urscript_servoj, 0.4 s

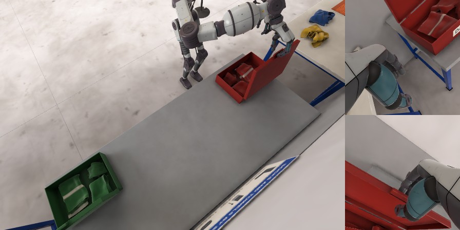R joints 106 32 -70 93 51 -85 57, 850 -68 1213, 9 0 -100, 100 -1 9, 31, tips 22 32 153, 30 83 155, 6 84 155. L joints 81 79 -71 135 55 -66 49, 529 289 990, -10 4 -99, -97 22 10, 55, tips 21 -20 153, 30 -96 154, 6 -96 154. Torso joints 500. Base. Camera 1125 -996 1988, -38 20 -90, 59 80 -7
servoj([1.8520, 0.5585, -1.2226, 1.6310, 0.8957, -1.4870, 0.9952]) # right
rq_move(189) # right
set_thumb([0.022, 0.032, 0.153]) # right
set_index([0.030, 0.083, 0.155]) # right
set_middle([0.006, 0.084, 0.155]) # right
servoj([1.4116, 1.3702, -1.2450, 2.3619, 0.9647, -1.1466, 0.8564]) # left
rq_move(136) # left
set_thumb([0.021, -0.020, 0.153]) # left
set_index([0.030, -0.096, 0.154]) # left
set_middle([0.006, -0.096, 0.154]) # left
set_torso([0.500])
set_base([0.000, 0.000, 0.0000])

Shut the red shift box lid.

servoj([1.8348, 0.5863, -1.2234, 1.7134, 0.8518, -1.4923, 1.0432]) # right
rq_move(191) # right
set_thumb([0.021, 0.032, 0.153]) # right
set_index([0.030, 0.083, 0.154]) # right
servoj([1.4119, 1.3692, -1.2450, 2.3606, 0.9648, -1.1473, 0.8555]) # left
set_thumb([0.021, -0.020, 0.154]) # left
set_base([0.000, 0.000, 0.0001])
